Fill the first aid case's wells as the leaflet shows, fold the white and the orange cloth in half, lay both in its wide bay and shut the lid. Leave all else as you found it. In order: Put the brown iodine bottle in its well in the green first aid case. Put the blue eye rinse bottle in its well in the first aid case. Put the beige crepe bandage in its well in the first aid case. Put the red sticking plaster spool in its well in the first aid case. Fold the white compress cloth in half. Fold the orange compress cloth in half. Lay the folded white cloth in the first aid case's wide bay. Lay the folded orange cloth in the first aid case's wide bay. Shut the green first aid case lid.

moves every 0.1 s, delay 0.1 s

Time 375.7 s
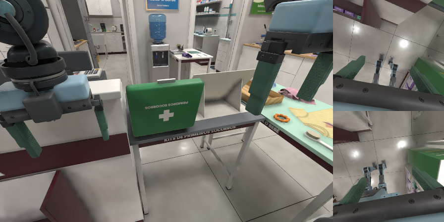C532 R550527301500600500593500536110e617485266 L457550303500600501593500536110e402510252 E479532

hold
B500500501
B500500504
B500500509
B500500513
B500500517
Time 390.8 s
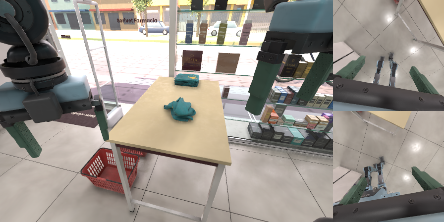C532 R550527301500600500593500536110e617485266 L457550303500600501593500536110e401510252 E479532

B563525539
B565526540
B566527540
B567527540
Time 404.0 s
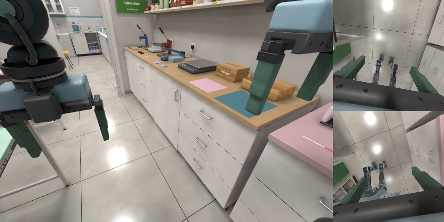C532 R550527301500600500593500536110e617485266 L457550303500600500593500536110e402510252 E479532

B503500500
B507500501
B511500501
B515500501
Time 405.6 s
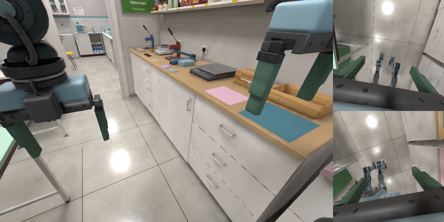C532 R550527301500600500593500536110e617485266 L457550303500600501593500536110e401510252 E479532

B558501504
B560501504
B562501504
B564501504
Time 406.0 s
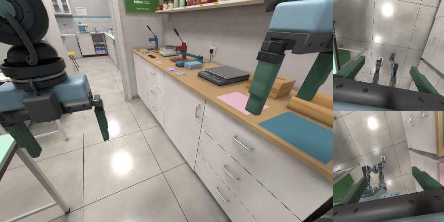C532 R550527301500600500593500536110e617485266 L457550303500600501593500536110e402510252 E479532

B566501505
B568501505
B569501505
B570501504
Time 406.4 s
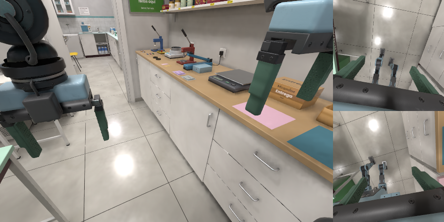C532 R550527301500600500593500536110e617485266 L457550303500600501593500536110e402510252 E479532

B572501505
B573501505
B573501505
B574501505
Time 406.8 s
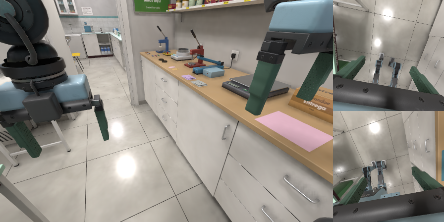C532 R550527301500600500593500536110e617485266 L457550303500600501593500536110e402510252 E479532

B575501505
B575501505
B575501505
B574502505
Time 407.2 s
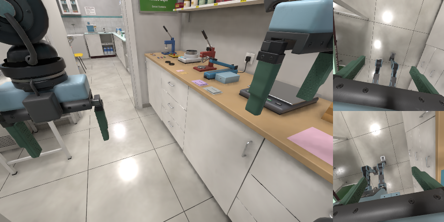C532 R550527301500600500593500536110e617485266 L457550303500600501593500536110e402510252 E479532

B574502505
B574501505
B573501505
B572501505
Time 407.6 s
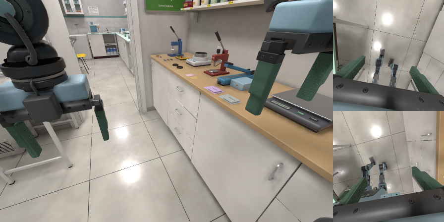C532 R550527301500600500593500536110e617485266 L457550303500600501593500536110e402510252 E479532

B570501505
B569501505
B568501504
B566501504
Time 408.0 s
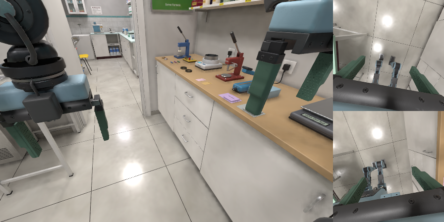C532 R550527301500600500593500536110e617485266 L457550303500600501593500536110e402510252 E479532

B564501504
B562501505
B559501504
B557501504
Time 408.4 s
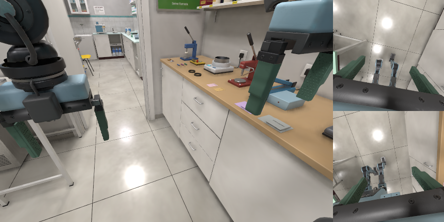C532 R550527301500600500593500536110e617485266 L457550303500600501593500536110e402510252 E479532

B555501504
B552500504
B549500503
B546501503
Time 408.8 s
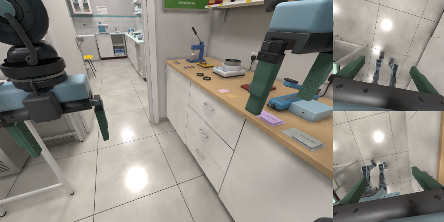C532 R550527301500600500593500536110e617485266 L457550303500600501593500536110e402510252 E479532

B542501503
B539500503
B536500502
B533501502
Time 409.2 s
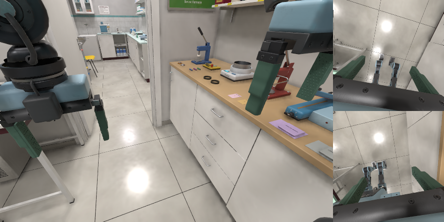C532 R550527301500600500593500536110e617485266 L457550303500600501593500536110e402510252 E479532

B530501502
B526500502
B522500501
B518500501
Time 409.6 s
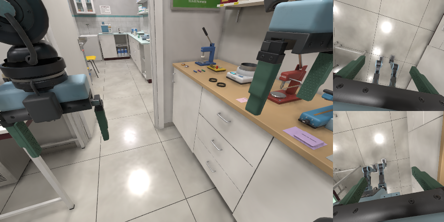C532 R550527301500600500593500536110e617485266 L457550303500600501593500536110e402510252 E479532

B514500501
B511500501
B507500501
hold
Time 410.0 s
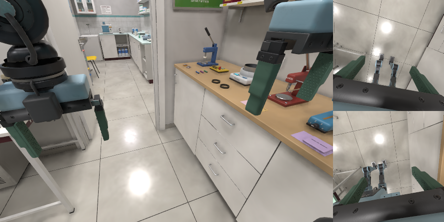C532 R550527301500600500593500536110e617485266 L457550303500600501593500536110e402510252 E479532

B503500503
B507500509
B513501517
B519501524
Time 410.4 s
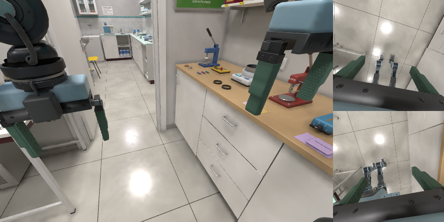C532 R550527301500600500593500536110e617485267 L457550304500600501593500536110e401510253 E479532

B524501532
B529501539
B534501546
B538502551
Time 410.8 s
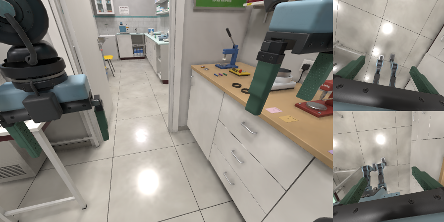C532 R550527301500600500593500536110e617485266 L457550303500600501593500536110e401510252 E479532

B543503557
B547503563
B550504568
B553504572
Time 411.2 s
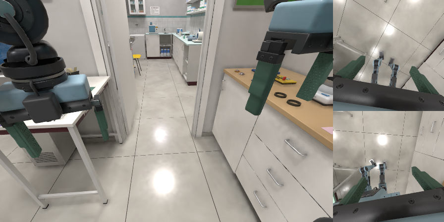C532 R550527301500600500593500536110e617485266 L457550303500600501593500536110e401510252 E479532

B556504575
B558505578
B559505580
B560505581
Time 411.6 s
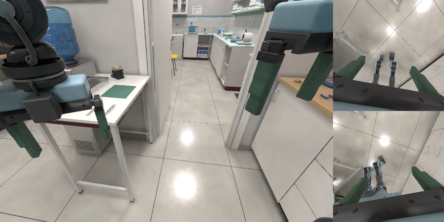C532 R550527301500600500593500536110e616485266 L457550303500600501593500536110e401510252 E479532

B560505581
B560505581
B560505581
B559505580
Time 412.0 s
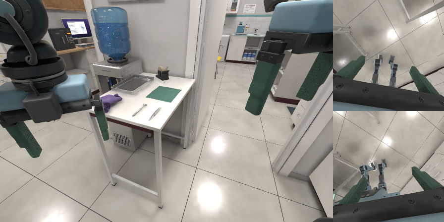C532 R550527301500600500593500536110e616485266 L457550303500600501593500536110e401510252 E479532

B557505578
B555504574
B552504570
B549504566
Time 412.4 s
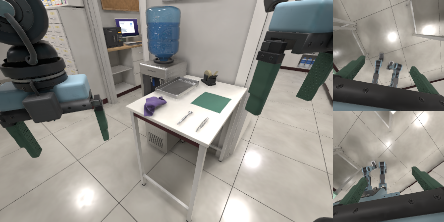C532 R550527301500600500593500536110e617485266 L457550303500600501593500536110e401510252 E479532

B546503562
B542502556
B537502550
B532502544
